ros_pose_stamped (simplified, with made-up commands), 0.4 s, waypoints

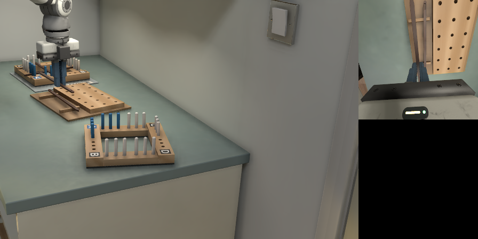R 560 321 893, 1 0 -100, 100 9 1, 7. Base. Camera 107 -962 1303, 53 77 -36, 83 -55 5
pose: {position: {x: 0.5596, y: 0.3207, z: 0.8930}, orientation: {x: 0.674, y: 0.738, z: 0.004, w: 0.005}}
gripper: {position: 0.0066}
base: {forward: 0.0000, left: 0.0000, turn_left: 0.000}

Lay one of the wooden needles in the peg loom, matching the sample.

pose: {position: {x: 0.5747, y: 0.1631, z: 0.9009}, orientation: {x: 0.729, y: 0.684, z: 0.001, w: 0.004}}
gripper: {position: 0.0003}
base: {forward: 0.0001, left: 0.0000, turn_left: 0.000}
